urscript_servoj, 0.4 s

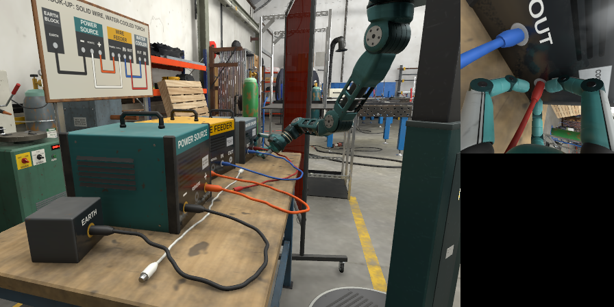R joints 11 28 59 50 -83 -17, 666 63 47, 80 50 -33, 58 -53 61, 29, tips 0 -23 136, 20 12 136, -20 11 136. Torso joints 665. Base. Camera -474 959 344, 82 -53 -22, -55 -84 -1
servoj([0.1990, 0.4888, 1.0343, 0.8652, -1.4485, -0.2998])
rq_move(204)
set_thumb([0.000, -0.023, 0.136])
set_index([0.020, 0.012, 0.136])
set_middle([-0.020, 0.011, 0.136])
set_torso([0.665])
set_base([0.000, 0.000, 0.0000])

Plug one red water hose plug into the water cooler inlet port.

servoj([0.2059, 0.4691, 1.0912, 0.8628, -1.4777, -0.2764])
rq_move(210)
set_thumb([0.000, -0.020, 0.135])
set_index([0.016, 0.009, 0.134])
set_middle([-0.016, 0.009, 0.134])
set_base([0.000, 0.000, 0.0004])
